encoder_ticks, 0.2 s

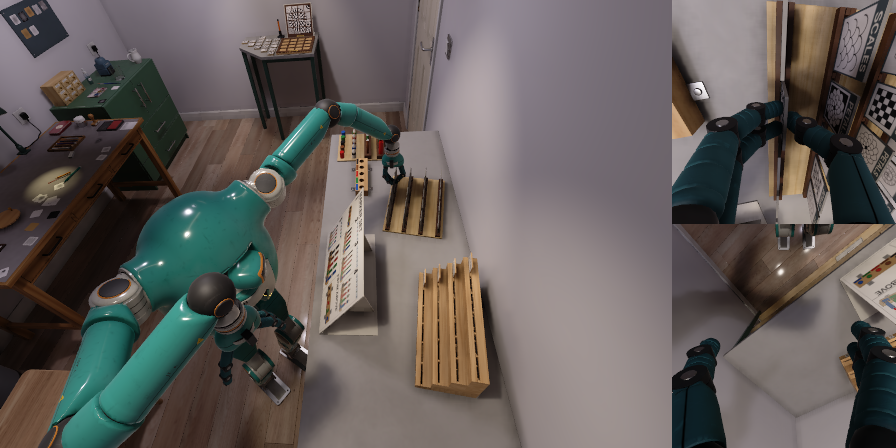R joints 104 57 -50 112 115 -110 -5, 352 -119 366, 0 0 -100, 0 100 0, 126, tips 0 -75 146, 12 74 147, -12 74 147. L joints 74 115 -125 68 -32 47 -37, 169 778 73, 10 4 -99, 91 40 11, 0, tips 0 8 145, 12 -8 147, -12 -8 146. Torso joints 477. Base. Camera 686 -172 1041, -45 48 -76, 79 61 -8
3236,2697,1474,3323,3359,795,1995,126,0,-75,146,12,74,147,-12,74,147,2885,3352,626,2819,1678,2584,1629,0,0,8,145,12,-8,147,-12,-8,146,477,0,0,2048

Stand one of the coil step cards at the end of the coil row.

3236,2698,1474,3323,3359,795,1995,126,0,-75,146,12,74,147,-12,74,147,2889,3393,685,2837,1607,2626,1671,0,0,-19,127,12,15,134,-12,14,134,477,0,0,2048
